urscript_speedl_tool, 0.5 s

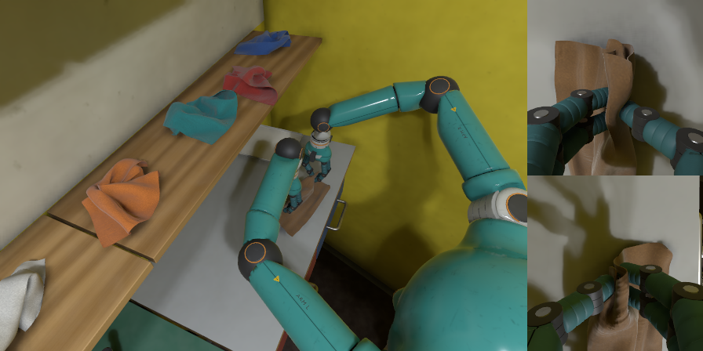R 118 786 763, -6 100 3, 84 7 -54, 1, tips 0 -8 147, 12 10 147, -12 11 148. L 12 776 626, -6 100 4, -77 -7 63, 1, tips 0 11 144, 12 -8 146, -12 -7 146. Base. Camera 1659, -5 71 70, 100 7 0

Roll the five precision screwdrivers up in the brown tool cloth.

speedl(in_tool([-0.001, -0.002, -0.008, 0.06, 0.00, 0.02]), a=5) # right
rq_move(255) # right
set_thumb([0.000, 0.000, 0.000]) # right
set_index([0.000, 0.000, 0.000]) # right
set_middle([0.000, 0.000, 0.000]) # right
speedl(in_tool([0.001, 0.003, -0.017, -0.06, -0.01, 0.00]), a=5) # left
rq_move(255) # left
set_thumb([0.000, 0.000, 0.000]) # left
set_index([0.000, 0.000, 0.000]) # left
set_middle([0.000, 0.000, 0.000]) # left
set_base([0.000, 0.000, 0.000])
